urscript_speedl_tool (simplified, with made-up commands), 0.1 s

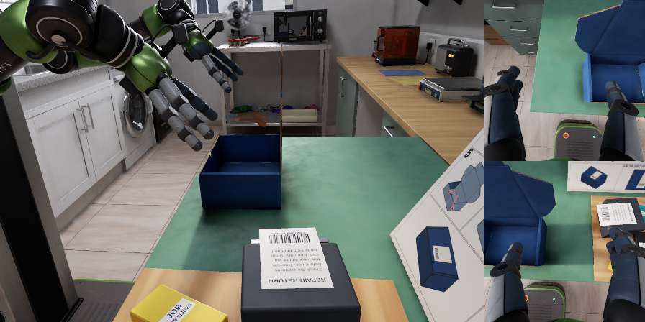R -65 151 523, 67 74 -5, -2 -5 -100, 126, tips 0 -75 146, 12 74 147, -12 74 147. L -35 152 911, 66 75 -6, -15 6 -99, 126, tips 0 75 146, 12 -74 147, -12 -73 147. Base. Camera 351, -2 38 92, 100 5 0

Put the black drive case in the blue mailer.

right: speedl(in_tool([0.004, -0.018, -0.004, -0.02, 0.00, -0.02]), a=5)
right: rq_move(0)
right: set_thumb([0.000, 0.000, 0.000])
right: set_index([0.000, 0.000, 0.000])
right: set_middle([0.000, 0.000, 0.000])
left: speedl(in_tool([-0.004, -0.018, 0.002, -0.02, 0.00, -0.02]), a=5)
left: rq_move(0)
left: set_thumb([0.000, 0.000, 0.000])
left: set_index([0.000, 0.000, 0.000])
left: set_middle([0.000, 0.000, 0.000])
set_base([0.015, -0.078, 0.01])
